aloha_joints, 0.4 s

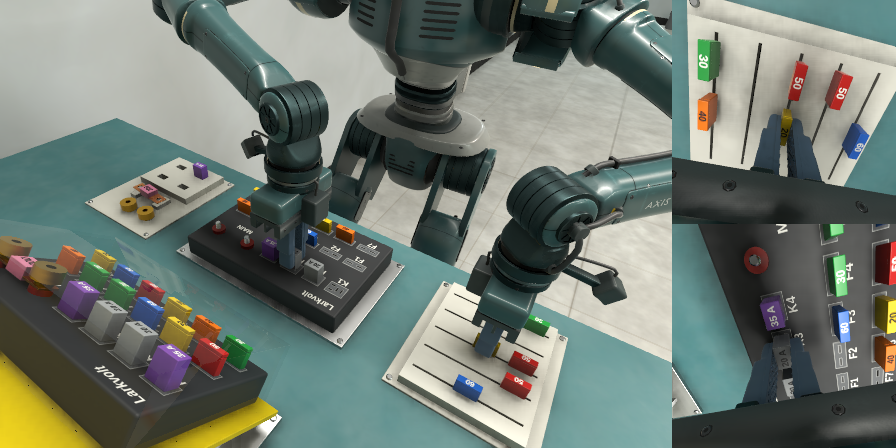R joints 88 5 -104 78 -90 76 -16, 463 36 864, 1 0 -100, -100 0 -1, 14. L joints 53 62 -66 106 72 -86 131, 422 311 837, 0 0 -100, 100 0 0, 9. Torso joints 385. Base. Camera 815 303 1265, -68 -39 -61, -54 84 7
[0.933, 1.077, -1.146, 1.849, 1.255, -1.509, 2.285, 0.08, 1.533, 0.089, -1.807, 1.366, -1.565, 1.327, -0.286, 0.13, 0.385, 0.000, 0.000, 0.000]

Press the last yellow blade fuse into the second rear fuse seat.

[0.934, 1.077, -1.144, 1.848, 1.256, -1.511, 2.285, 0.00, 1.523, 0.089, -1.811, 1.359, -1.563, 1.322, -0.294, 0.00, 0.383, 0.000, 0.000, 0.000]
